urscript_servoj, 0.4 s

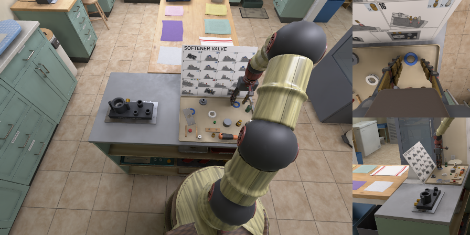R joints 40 26 27 87 0 40 -19, 495 -383 44, 0 1 -100, -36 -93 0, 58. Torso joints 266. Camera 42 164 862, 49 -17 -86, -32 -95 0
servoj([0.6918, 0.4580, 0.4774, 1.5143, 0.0037, 0.6947, -0.3236])
rq_move(143)
set_torso([0.266])

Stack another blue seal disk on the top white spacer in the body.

servoj([0.6900, 0.4717, 0.4827, 1.5085, 0.0040, 0.6823, -0.3219])
